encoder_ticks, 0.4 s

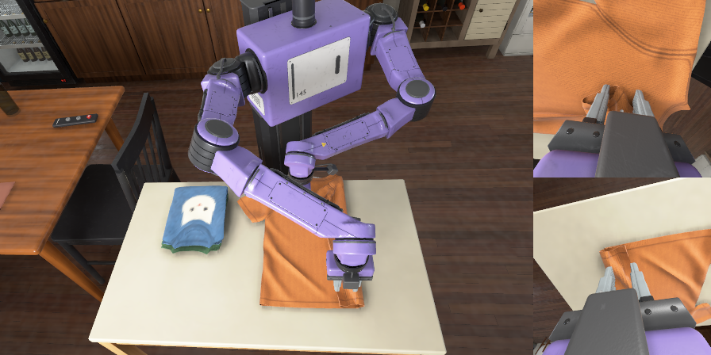R joints 103 33 59 74 -47 -84 89, 603 -229 82, 0 0 -100, -51 -86 0, 30. L joints 77 -12 80 87 -72 -98 11, 308 -171 18, 0 0 -100, -87 50 0, 44. Torso joints 692. Base. Camera 856 -489 894, -60 24 -76, 46 88 -9
3225,2429,2714,2887,1509,1095,3062,30,2926,1915,2954,3036,1227,930,2171,44,692,0,0,2048

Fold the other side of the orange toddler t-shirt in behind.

3225,2429,2714,2887,1509,1095,3062,30,2925,1915,2954,3035,1227,930,2171,0,692,0,0,2048
